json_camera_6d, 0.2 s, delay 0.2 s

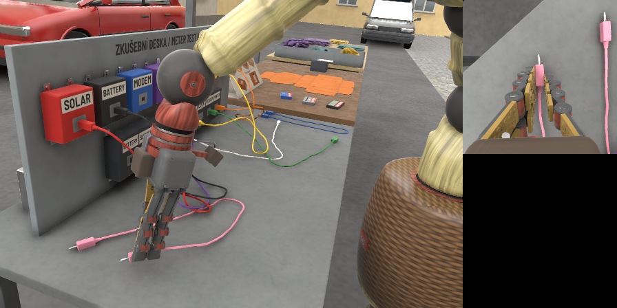R -141 149 597, -27 92 27, -53 -38 76, 11. Base. Camera 435, 8 -91 -39
{"arm": {"position": [-0.141, 0.149, 0.597], "rotation": [-0.800, -0.064, -0.597, -0.534, -0.378, 0.756], "gripper": 0.011}, "base": [0.000, 0.000, 0.000]}

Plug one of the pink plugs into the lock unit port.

{"arm": {"position": [-0.035, 0.144, 0.606], "rotation": [-0.845, -0.087, -0.528, -0.459, -0.390, 0.799], "gripper": 0.009}, "base": [0.000, 0.000, 0.000]}
